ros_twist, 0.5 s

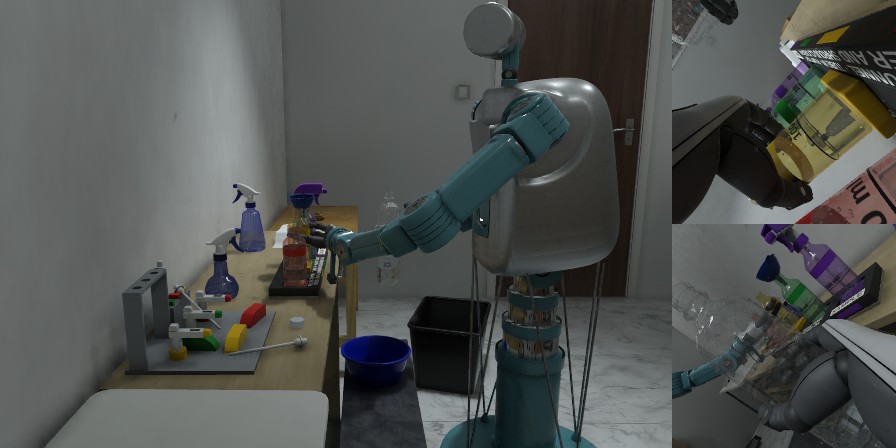R 356 -230 823, -28 96 7, 96 28 -3, 39, tips 14 16 123, 21 75 125, 4 66 128. L 601 -28 881, 94 -33 8, 33 94 0, 51, tips 14 -11 125, 21 -77 125, 4 -78 125. Base. Camera 401 1464 1225, 7 -98 -21, -100 -7 -2

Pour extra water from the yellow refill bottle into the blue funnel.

right_twist: {linear: {x: 0.000, y: 0.000, z: 0.000}, angular: {x: 0.00, y: 0.00, z: 0.00}}
right_gripper: {position: 0.025}
right_thumb: {thumb_x: 0.000, thumb_y: 0.000, thumb_z: 0.000}
right_index: {index_x: 0.000, index_y: 0.000, index_z: 0.000}
right_middle: {middle_x: 0.000, middle_y: 0.000, middle_z: 0.000}
left_twist: {linear: {x: 0.004, y: -0.003, z: 0.008}, angular: {x: 0.03, y: 0.04, z: 0.00}}
left_gripper: {position: 0.036}
left_thumb: {thumb_x: 0.000, thumb_y: 0.000, thumb_z: 0.000}
left_index: {index_x: 0.000, index_y: 0.000, index_z: 0.000}
left_middle: {middle_x: 0.000, middle_y: 0.000, middle_z: 0.000}
cmd_vel: {linear: {x: 0.000, y: 0.000}, angular: {z: 0.000}}
